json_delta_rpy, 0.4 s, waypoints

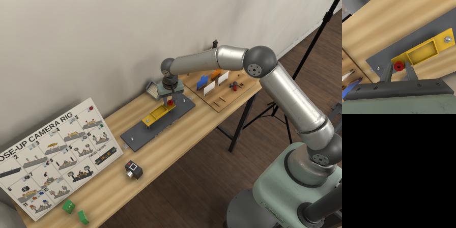R 644 167 89, 0 -1 -100, 41 91 -1, 35. Base. Camera 85 679 1060, 42 -39 -82, -67 -74 1

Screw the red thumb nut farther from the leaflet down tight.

{"arm": {"position": {"x": 0.2, "y": -0.2, "z": -0.2}, "rotation": {"roll": 0.0, "pitch": 0.0, "yaw": 15.8}, "grip": 0.12}, "base": {"forward": 0.0, "left": -0.1, "turn_left": 0.0}}
